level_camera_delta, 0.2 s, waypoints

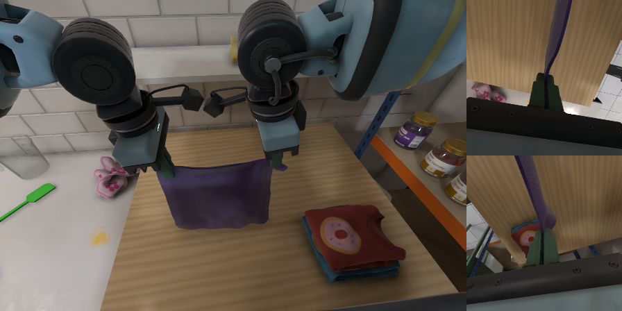R 78 273 268, 19 97 12, -9 -10 99, 2. L -122 289 253, 12 99 12, 8 11 -99, 3. Base. Head -6 45. Camera 1392, 0 70 71, 100 0 0

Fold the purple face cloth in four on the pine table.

R498516501500500500499 L498517500500500500499 B500500500
